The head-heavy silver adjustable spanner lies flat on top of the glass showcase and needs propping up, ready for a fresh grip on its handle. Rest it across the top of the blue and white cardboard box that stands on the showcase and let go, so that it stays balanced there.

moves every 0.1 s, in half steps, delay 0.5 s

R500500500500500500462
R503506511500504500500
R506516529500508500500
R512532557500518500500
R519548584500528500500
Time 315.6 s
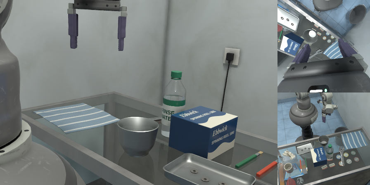C514 R481515412500600500400500495094e462403349

R524558602500538500500
R529562609500542500500
R533562607501546498500
R535562604503546499500
R538560598503546499500
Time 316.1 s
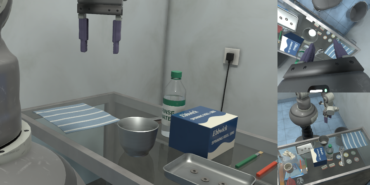C514 R483519419500600500400500504056e464406357

R542560596503546499500
R547558592501546498500
R551558590501546498500
R557560587503546499500
R564560584504546498500
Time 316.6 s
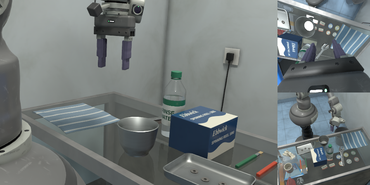C514 R490532441499600499406500535056e469419380

R570566581504546498500
R572574577501546498500
R563580566501542498500
R551580550501536498500
R533570534503526499500
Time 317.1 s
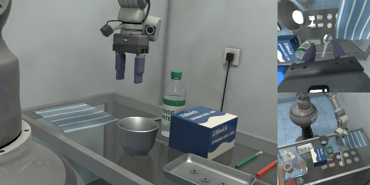C514 R501544459499600499423500563056e474437396

R519556519503518499500
R511538509503510499500
hold
hold
hold
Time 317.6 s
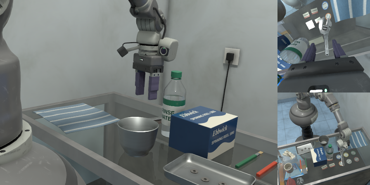C514 R513560472500600499443501582056e480459407

hold
R500502500
R496520502500502500500
R494540506
R494556506
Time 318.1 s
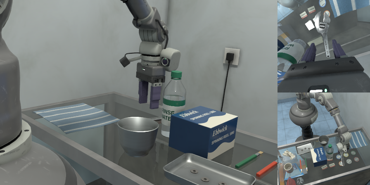C514 R514565473500600500447500585056e481464408

R494558506
R496548502
R497536501
R500520500
hold
hold
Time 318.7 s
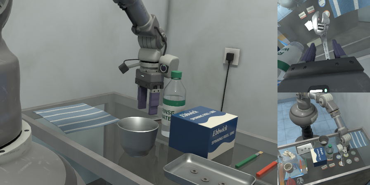C514 R513573474500600499448500585056e481470409

hold
R497500498
R493500496
hold
hold
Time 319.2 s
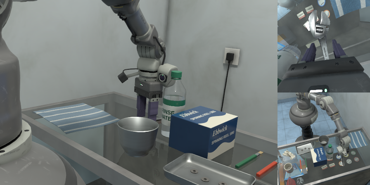C514 R513577474500600500448500585056e481473410

R498498499500498500500
hold
hold
hold
R501500498500500500460
R501500498500500500460
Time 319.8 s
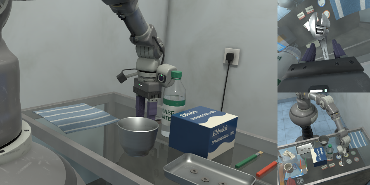C514 R512577474500600500448500585056e481472410

R501500498500500500460
hold
R500498500500500500460
R500498500500500500473
hold
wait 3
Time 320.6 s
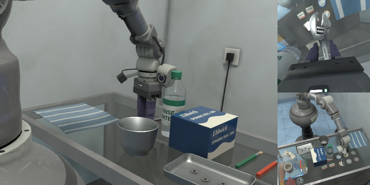C514 R512577473500600500447500585025e481472410

R500494500
R500480500
R500456500
R501430498
R502408497500498500500
R505394496500494500500
R506396494
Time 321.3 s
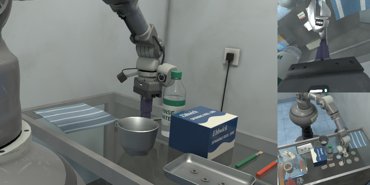C514 R512577473500600500447500585000e481472410

R506412494500494500500
R505440496
R502466497
hold
R501496498
